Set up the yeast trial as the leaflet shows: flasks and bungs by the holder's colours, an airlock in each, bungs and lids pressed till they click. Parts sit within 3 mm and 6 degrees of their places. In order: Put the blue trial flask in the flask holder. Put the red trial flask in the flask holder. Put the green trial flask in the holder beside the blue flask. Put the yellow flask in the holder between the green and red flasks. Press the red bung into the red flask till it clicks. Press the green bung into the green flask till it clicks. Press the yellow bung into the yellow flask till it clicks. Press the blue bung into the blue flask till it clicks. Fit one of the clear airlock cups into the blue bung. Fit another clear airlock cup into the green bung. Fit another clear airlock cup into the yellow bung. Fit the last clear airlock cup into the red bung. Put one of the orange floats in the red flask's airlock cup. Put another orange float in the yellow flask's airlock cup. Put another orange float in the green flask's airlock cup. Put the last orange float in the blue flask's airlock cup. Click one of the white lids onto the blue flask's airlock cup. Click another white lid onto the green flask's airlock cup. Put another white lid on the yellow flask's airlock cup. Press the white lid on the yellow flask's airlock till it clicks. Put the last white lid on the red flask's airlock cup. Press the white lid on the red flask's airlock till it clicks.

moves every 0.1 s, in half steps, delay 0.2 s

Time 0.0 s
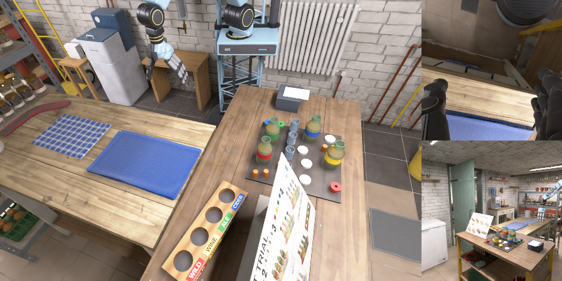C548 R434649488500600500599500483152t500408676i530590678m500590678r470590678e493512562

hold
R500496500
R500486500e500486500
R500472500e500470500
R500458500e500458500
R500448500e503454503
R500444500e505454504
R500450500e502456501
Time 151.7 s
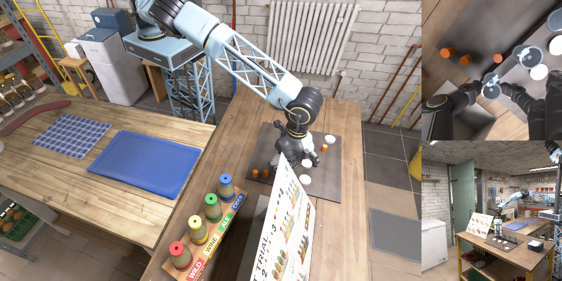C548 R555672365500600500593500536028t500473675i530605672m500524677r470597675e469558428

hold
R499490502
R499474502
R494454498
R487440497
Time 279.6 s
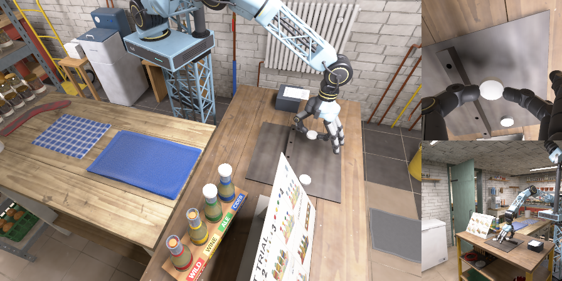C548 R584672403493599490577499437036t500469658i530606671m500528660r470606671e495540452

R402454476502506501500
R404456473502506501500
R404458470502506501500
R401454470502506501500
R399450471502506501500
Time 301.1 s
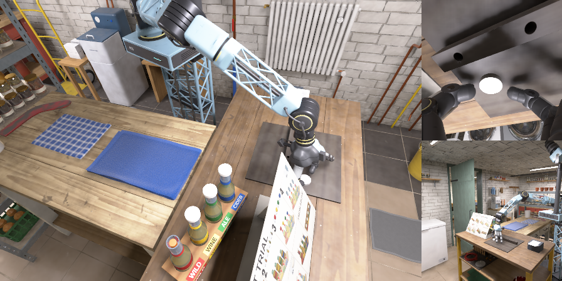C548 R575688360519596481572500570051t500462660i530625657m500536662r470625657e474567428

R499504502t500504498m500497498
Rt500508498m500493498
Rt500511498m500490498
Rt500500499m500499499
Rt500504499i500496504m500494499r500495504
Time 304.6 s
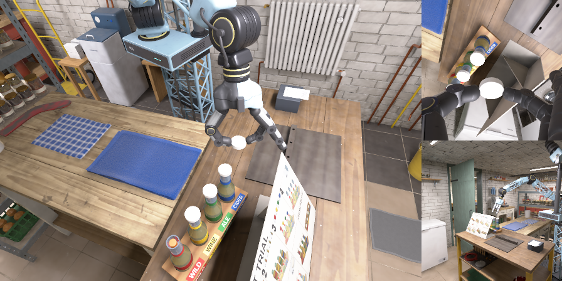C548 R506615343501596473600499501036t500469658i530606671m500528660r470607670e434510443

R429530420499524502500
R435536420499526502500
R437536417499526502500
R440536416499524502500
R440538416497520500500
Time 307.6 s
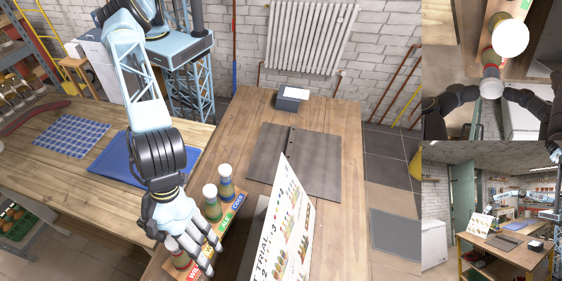C548 R465644292492596475593499464036t500469658i530607670m500528660r470608669e434558418

Rt500500499i500500501m500501500r500498501
Rt500499500r500499501
Ri500498501m500501500
Rt500498500m500501500
Rt500496500m500503500
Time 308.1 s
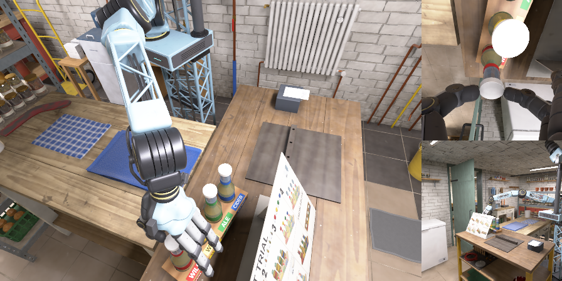C548 R465644292492596475593499464038t500468658i530607670m500530660r470607670e434558418

Rt500493502i500505497m500506501r500505497
Rt500495501i500511492r500511492
Rt500497501i500514490r500513491
Ri500512491r500511491
Ri500508494r500508494
Ri500504496r500505496
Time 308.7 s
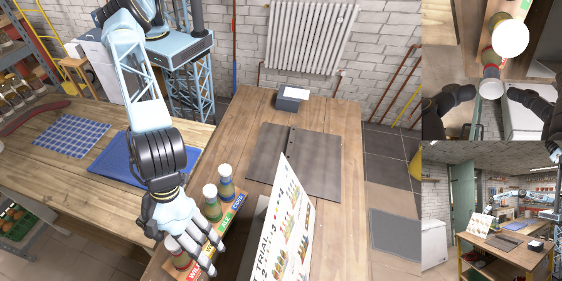C548 R465644292492596475593499464049t500462659i530618662m500535661r470618663e434558418

hold
Ri500502498r500501499
Ri500503497
R499492502i500503497r500501499
R499482502i500505496
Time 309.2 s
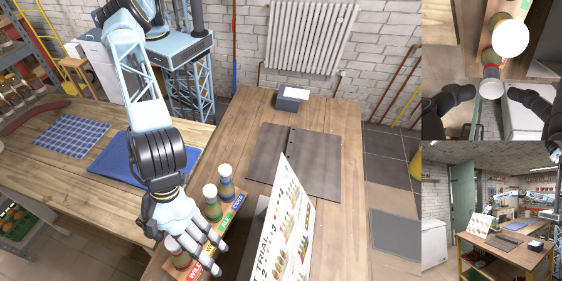C548 R465644292492596475593499464050t500462659i530621661m500536661r470624658e434558418

R500480500499500502500r500503497
R500484497497500503500i500505496
R501492498i500504496
Ri500502498r500503497
hold
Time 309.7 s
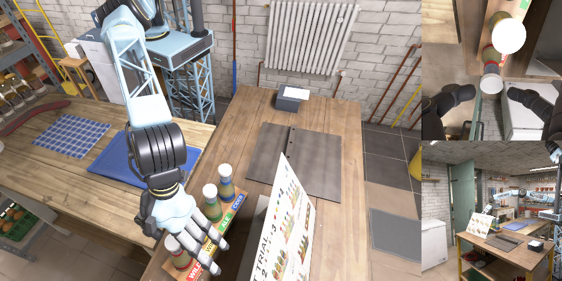C548 R465640292491596474593499464050t500462659i530624658m500536661r470622659e435557418

Rt500502499m500498499r500503498
Rt500505499m500495499
Rt500508499m500491499
Rt500511499m500489499
Rm500488500
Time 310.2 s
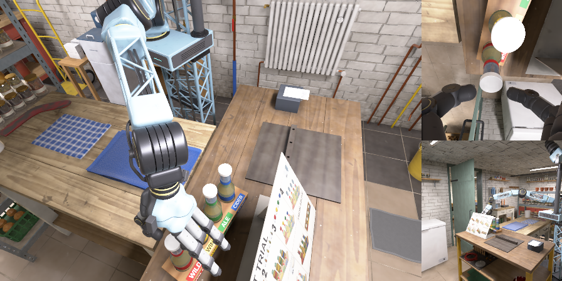C548 R465640292491596474593500464045t500465659i530625657m500533660r470624658e435556418

Rt500509500m500488500
Rt500509500m500489500
Rt500508500m500495500
Rt500508500m500495500
Rt500499498i500499501m500496498r500499501
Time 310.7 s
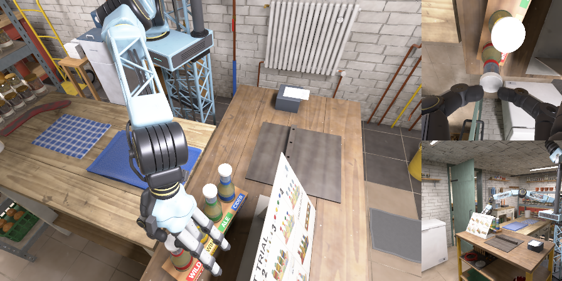C548 R465640292491596474593500464015t500478658i530625657m500516660r470625657e435557418

Rt500498500i500499500m500499500r500501500
Rt500501500m500499500
Rt500504500i500501500
Rt500503499i500501500m500497499r500499501
Rt500506497i500498502m500490495r500497503
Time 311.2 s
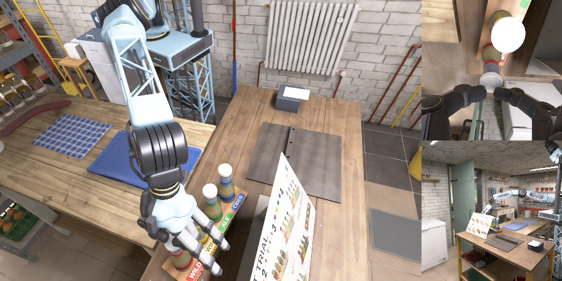C548 R465640292491596474593500464009t500480658i530623657m500513660r470625657e435557418

Rt500502500i500500501m500501500r500500499
Rr500501499
hold
hold
R497508500
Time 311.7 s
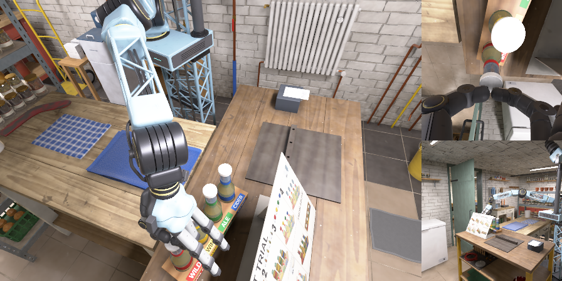C548 R465640292491596474593500464004t500485657i530624657m500512659r470624657e435557418

R497518500
R498524499
R500524500m500500501
Rt500500501m500498500r500499501
R498522499t500503500i500495505m500494498r500496504
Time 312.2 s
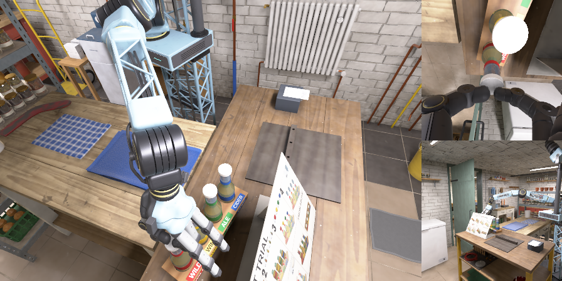C548 R465642292491596474593499464005t500485656i530624657m500513659r470625657e435558418

Rt500506498i500493506m500489495r500493506
Rt500507497i500493506m500488494r500491507
R504516498t500504499i500492506m500493497r500490508
R506504500t500502502i500492506m500497500r500493505
R506492502t500501502i500492506m500499501r500496502
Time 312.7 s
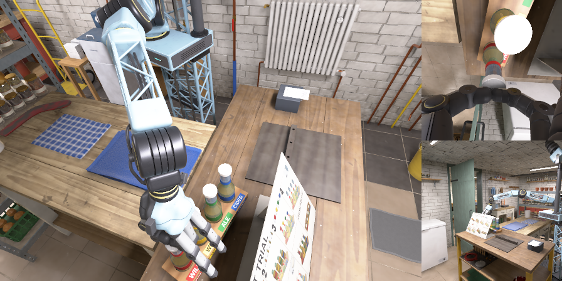C548 R464643291490596474593500464000t500488653i530618663m500507656r470614666e435558418

R503482503t500500502i500492505m500500501r500498501
R502472501500500500500t500497503i500510492m500505503r500512491
R499476502i500515488r500514490
Rt500497502i500514489
Ri500507494r500506494
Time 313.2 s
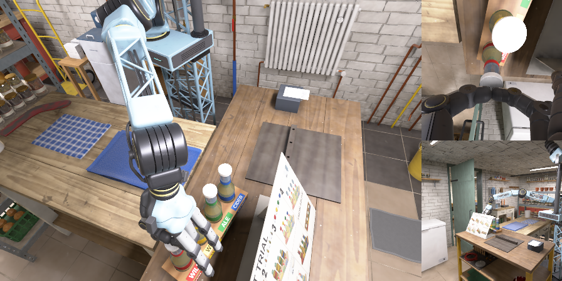C548 R465639292490596474593500464000t500487657i530614666m500510659r470615665e435556418

Rr500505496
Rt500499500m500501500
R499484502t500496500m500505500
R499468504t500492500m500508500r500504496
R498442514t500489500m500511500e485462511
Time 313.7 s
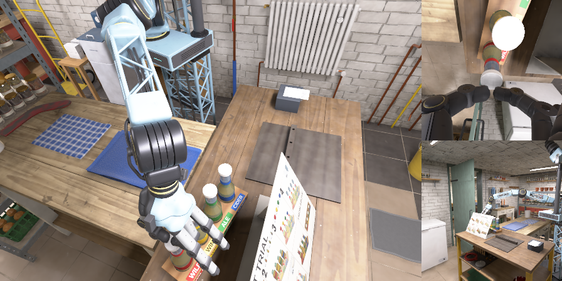C548 R465639292490596474593500464005t500485658i530624657m500513660r470622660e435556418

R495424527t500488501m500512500
R487412542t500488500m500512500r500504496
R489414556t500487501m500512500r500503497
R488424566t500487505m500512505
R488436566t500487511m500512511
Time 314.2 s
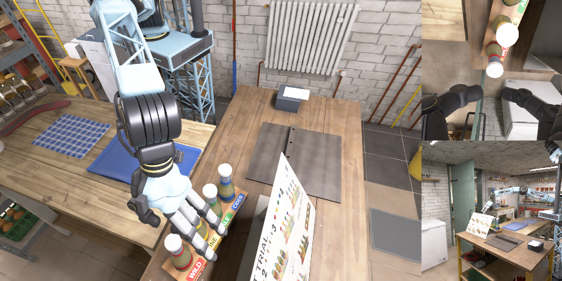C548 R464622298490596474593500464034t500471658i530624657m500528660r470621660e429537425

R488454553t500491511m500509511
R494468537m500505508r500503497
R497486519
Rt500499501
Rt500499500r500503497
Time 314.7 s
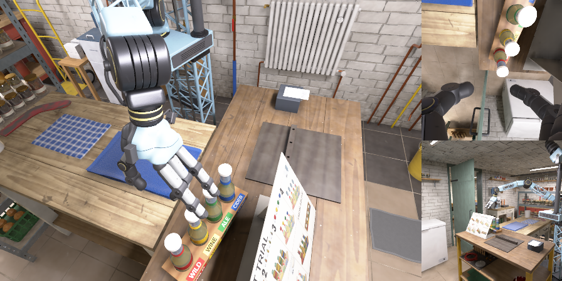C548 R462609311490596473593499464064t500456670i530624657m500543672r470620661e423520434

R500500500t500501499
Rt500501499r500503497
Rt500500499r500506494
Rt500499500
Rt500499500
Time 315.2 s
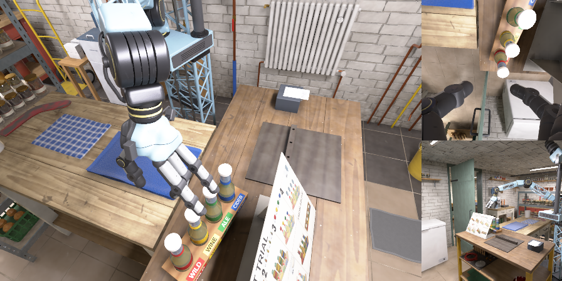C548 R462609311490596474593500464064t500455670i530624657m500543673r470618663e424521434

hold
hold
Rr500506495
Rr500503497
Rr500503497
Rr500503497
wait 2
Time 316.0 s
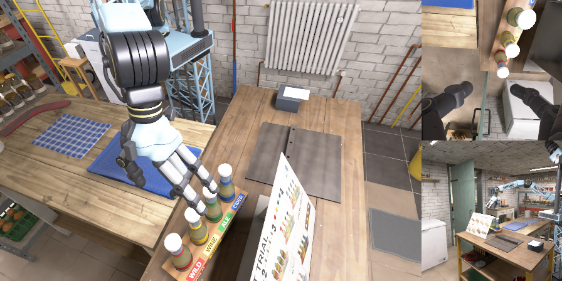C548 R462609311490596474593500464065t500455670i530624657m500543673r470622659e424521434

hold
hold
hold
hold
hold
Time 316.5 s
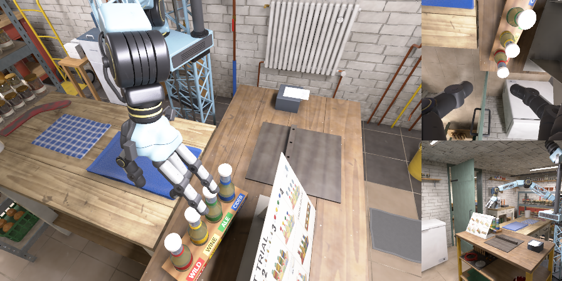C548 R462609311490596474593500464065t500455670i530624657m500543673r470624657e424521434

done
